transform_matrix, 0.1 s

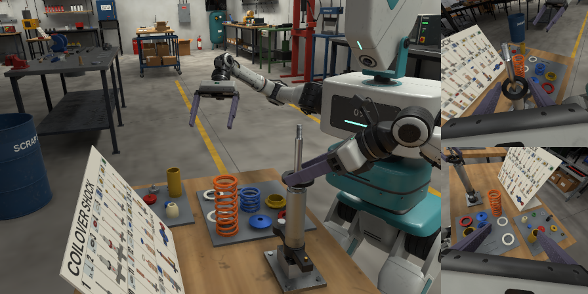R 341 -449 985, 58 42 -70, 58 -81 0, 128. L 424 31 998, 23 -78 -58, -96 -28 0, 73. Base. Camera 984 512 1357, -54 -76 -37, -81 59 -4
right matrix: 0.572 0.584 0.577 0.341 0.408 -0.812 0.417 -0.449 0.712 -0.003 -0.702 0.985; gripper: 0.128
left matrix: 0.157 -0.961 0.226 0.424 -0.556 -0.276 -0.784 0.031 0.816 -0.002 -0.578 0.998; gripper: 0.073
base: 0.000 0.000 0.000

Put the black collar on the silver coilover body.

right matrix: 0.572 0.583 0.577 0.341 0.408 -0.812 0.417 -0.449 0.712 -0.003 -0.702 0.985
left matrix: 0.158 -0.961 0.227 0.425 -0.555 -0.276 -0.785 0.031 0.817 -0.002 -0.577 0.981; gripper: 0.064
